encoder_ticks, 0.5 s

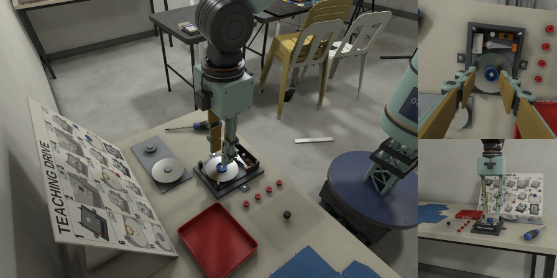R joints 12 52 85 -1 43 -9, 901 -189 872, -1 -1 -100, 3 100 -1, 46. Torso joints 130. Base. Camera 1180 197 1360, -39 -62 -68, -84 55 -3
2184,2638,3017,2035,2540,1940,46,130,0,0,2048

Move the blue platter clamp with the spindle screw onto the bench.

2181,2650,3019,2051,2522,1912,46,130,0,0,2048
